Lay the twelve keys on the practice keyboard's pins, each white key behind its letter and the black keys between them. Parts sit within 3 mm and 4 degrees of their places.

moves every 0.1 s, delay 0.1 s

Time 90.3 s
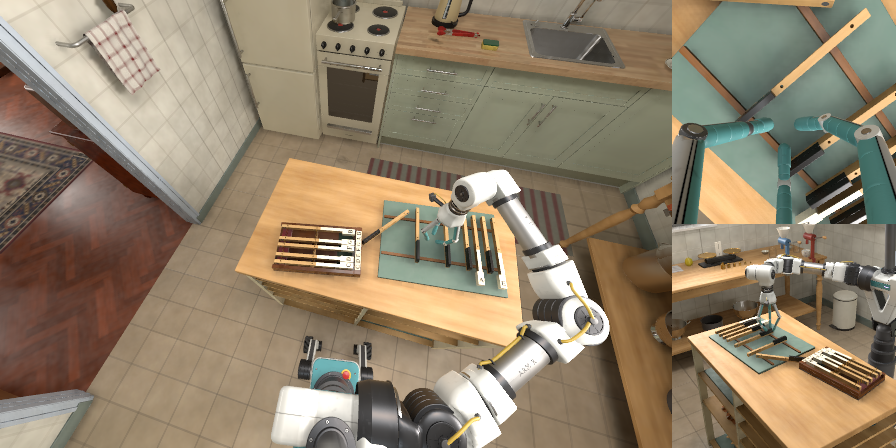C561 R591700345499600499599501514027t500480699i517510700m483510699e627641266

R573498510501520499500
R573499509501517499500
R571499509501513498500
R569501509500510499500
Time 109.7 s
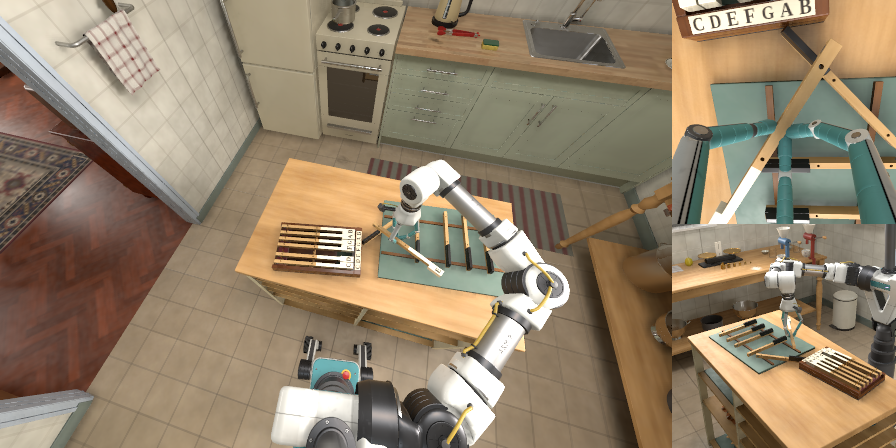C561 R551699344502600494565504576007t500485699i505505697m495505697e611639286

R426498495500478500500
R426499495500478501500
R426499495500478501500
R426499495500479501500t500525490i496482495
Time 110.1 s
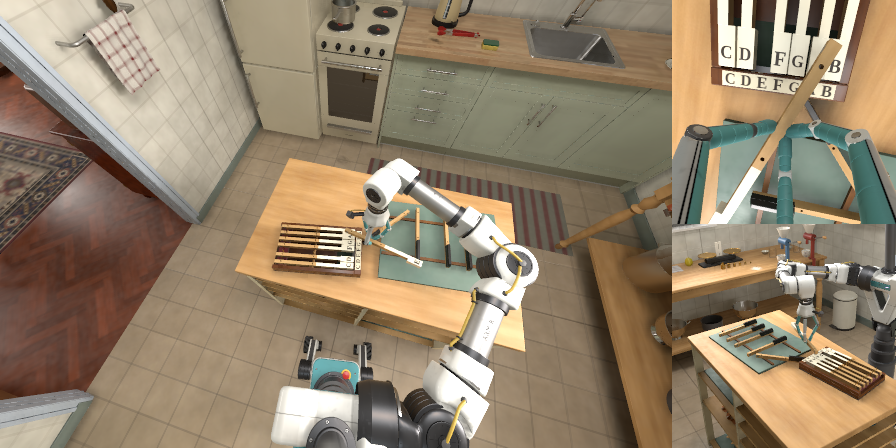C561 R528699343504600494544504590007t500485699i505505697m495505697e597637297

R426499495500480500500
R426499495500482500500
R426499495500484500500e440495520
R426499495501487501500
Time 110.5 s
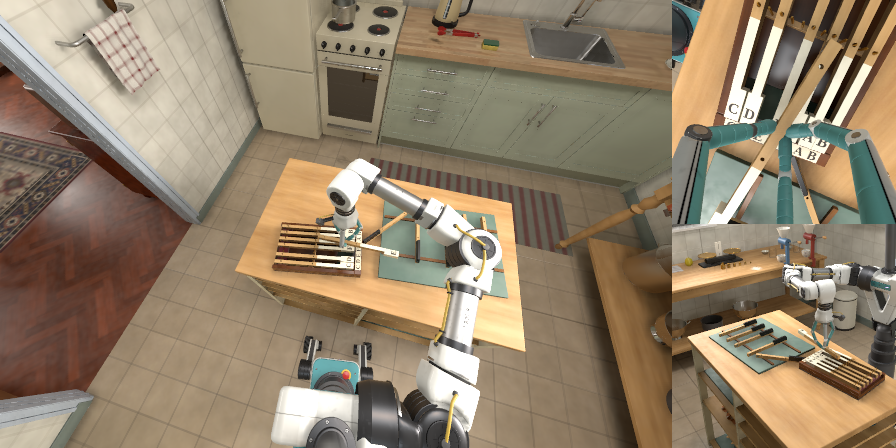C561 R504699342505600495522504597007t500485699i505505697m495505697e579637306

R427499496501491501500
R431502496501494501500
R438505496
R452510496
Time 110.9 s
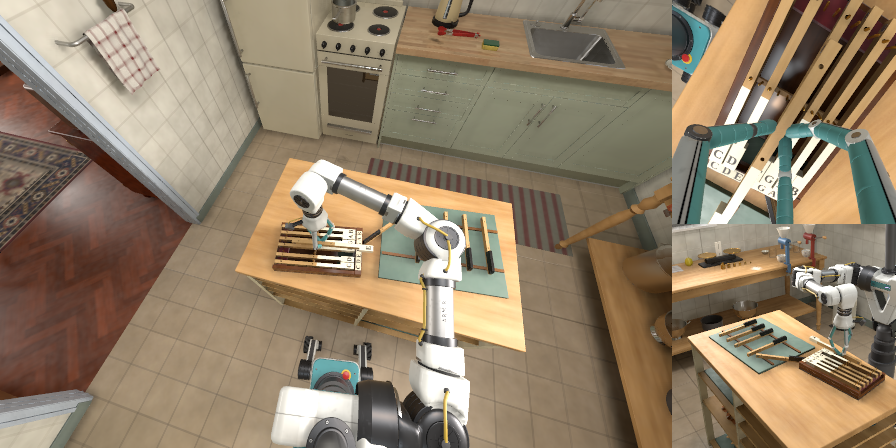C561 R478699341505600496509504599007t500485699i505505697m495505697e555635311

R467514497
R482512498500500500500
R492508499
R497504499
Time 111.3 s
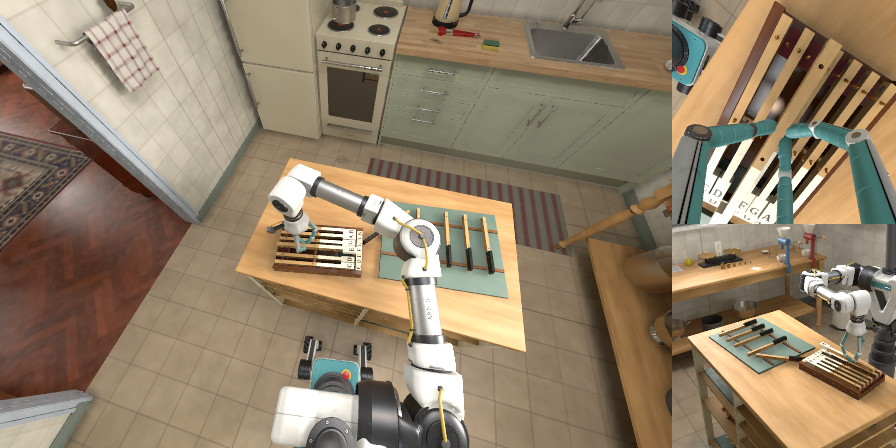C561 R469703340505600496509504600007t500485699i505505697m495505697e548637312

hold
hold
Rt500526490m504482495
hold
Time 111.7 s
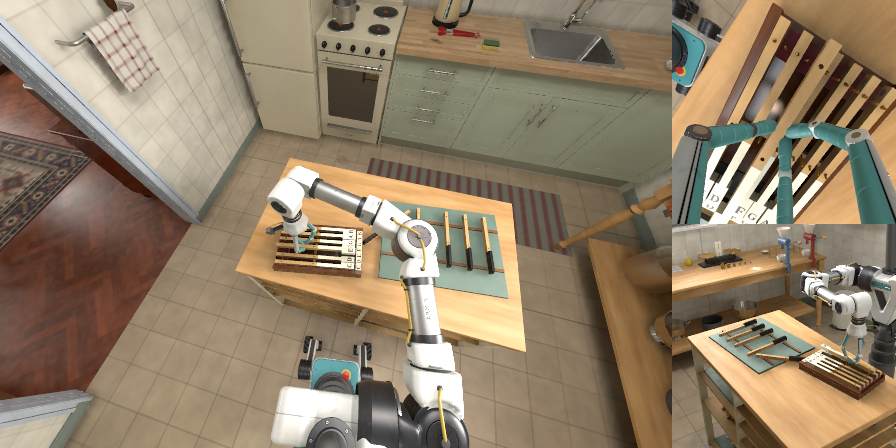C561 R468704340505600495509504600007t500485699i505505697m495505697e548638312

hold
hold
R500501500500500502500
R500503500
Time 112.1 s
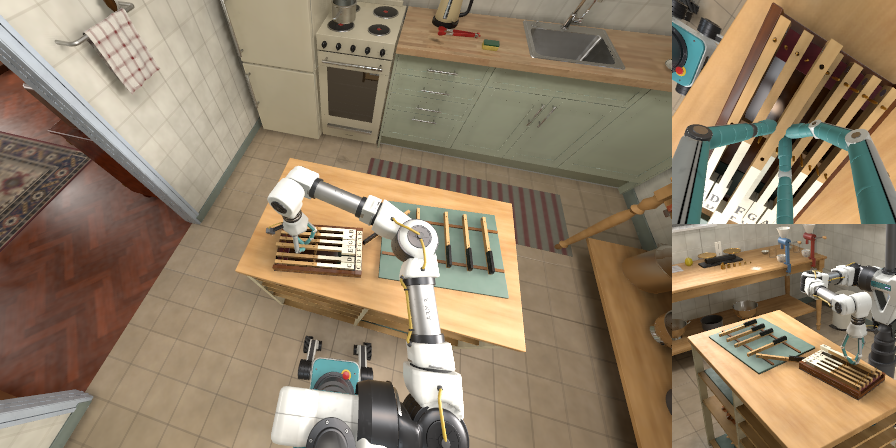C561 R468704340505600495509504600007t500485699i505505697m495505697e548638312

R500505500500500502500
R499505500
R499505499
R499506500
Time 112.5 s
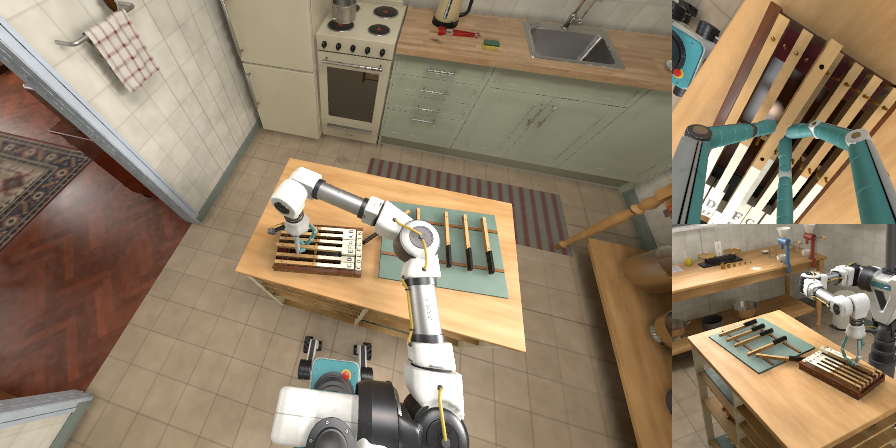C561 R468706341503600495508504600007t500485699i505505697m495505697e549639312

R500506500
R499506500
R499505500
R499504499
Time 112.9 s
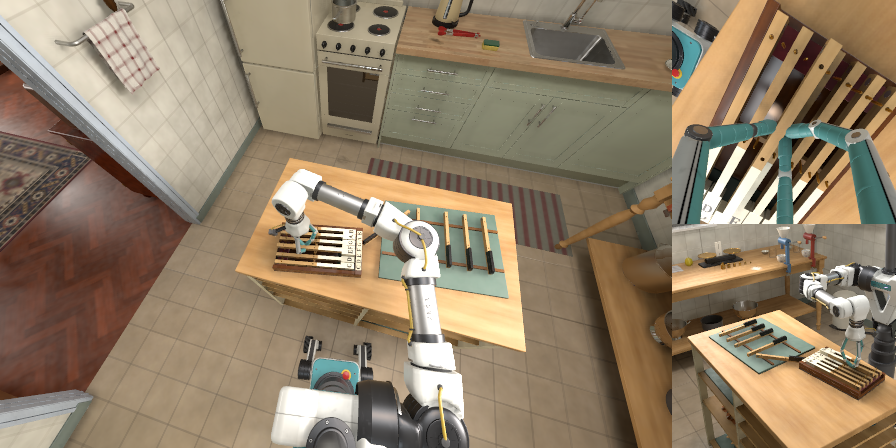C561 R468709341503600495508504600007t500485699i505505697m495505697e549641312

R499503498
R499502497
hold
R499500498
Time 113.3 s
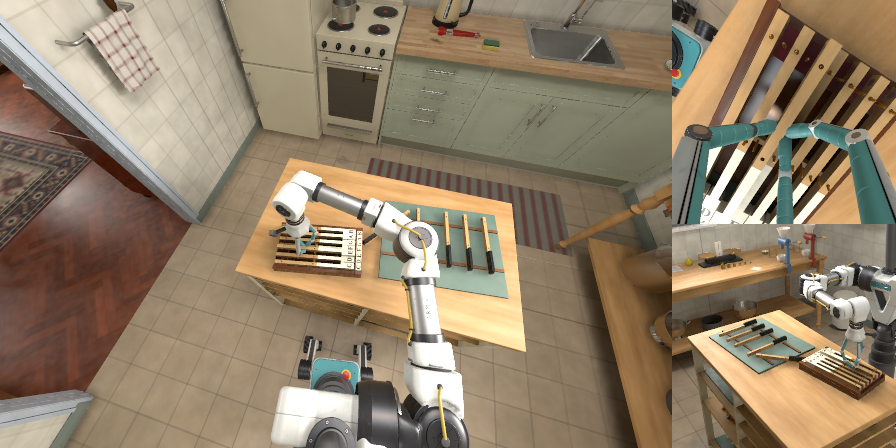C561 R468710341503600495508504600007t500485699i505505697m495505697e549641312

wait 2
R499500498t500514495i497493498m503492498
Rt500499500i500500501m500499500
Ri501500500m499500500
R499499499t500498500i502500500m498500500
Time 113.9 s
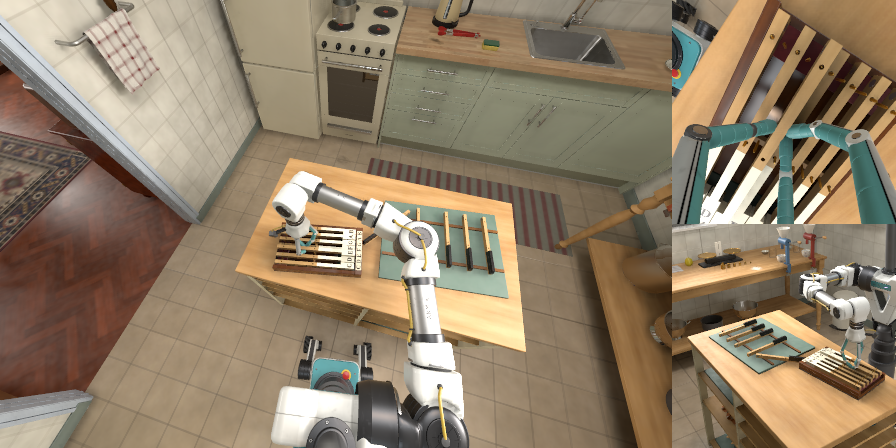C561 R468710340503600495508504600009t500484699i505506698m494506698e550641312

R499498499t500498500m498500500
R499495499t500498500i503500500m498500500
R500487499m498500500
R501478499i503500500m497500500
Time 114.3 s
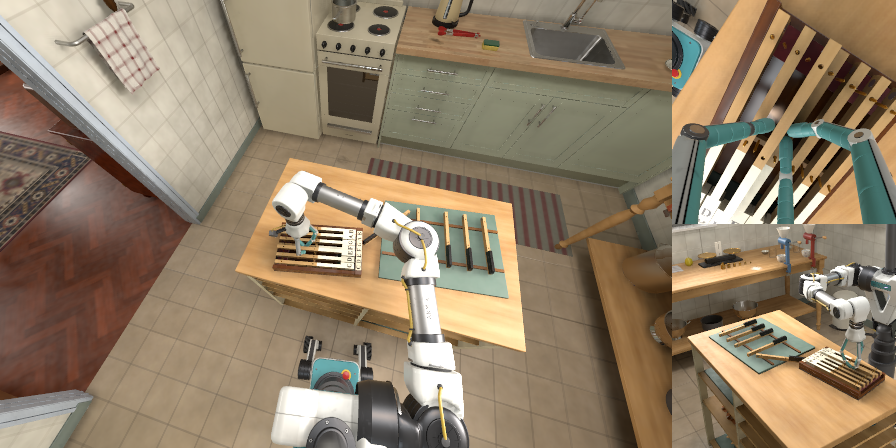C561 R468709340503600495508504600014t500481699i508507698m492507698e550641312

R508474499501501500500
R516474500501503500500i505502501m495502501
R530479500501509500500i506503501m494503501
R542485501500516500500
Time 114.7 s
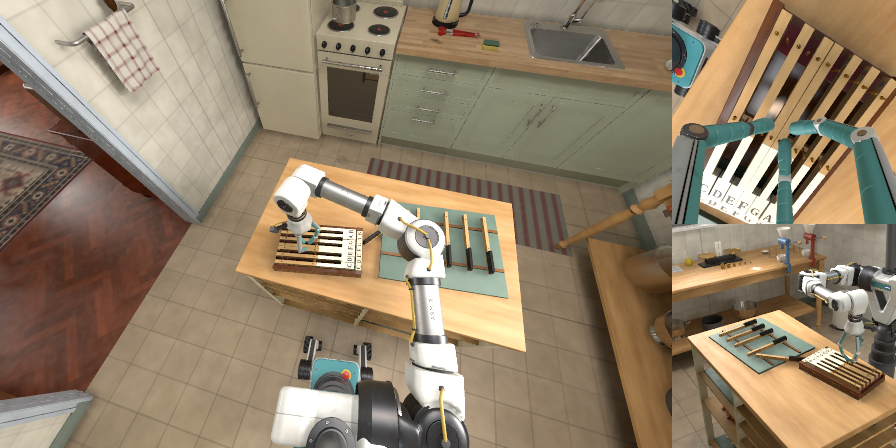C561 R471702341502600496510504599019t500481699i512508698m488508698e552637312

R555491502500525500500i504501501m496501501
R564495502501532500500t500499500
R570497501501536500500
R572498501501538500500
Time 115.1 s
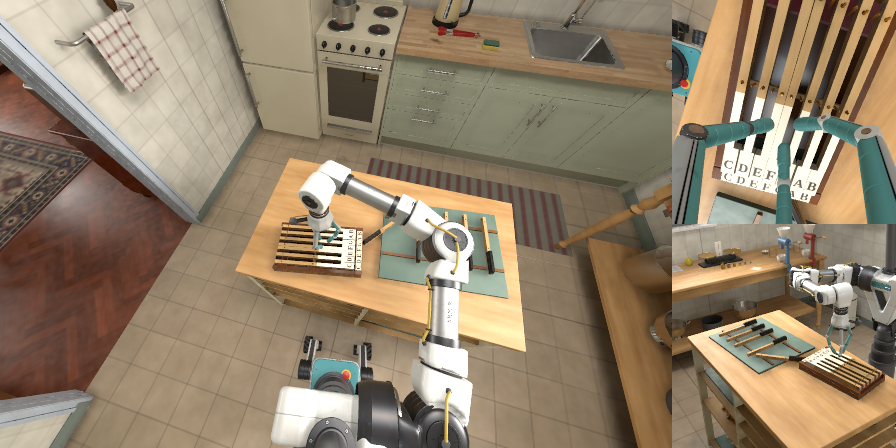C561 R489699341501600497538503593026t500480699i517509699m483510700e567636309

R573499501501539500500e564500475
R573499502501540500500e561499472
R573499502501540499500
R572499501500539499500
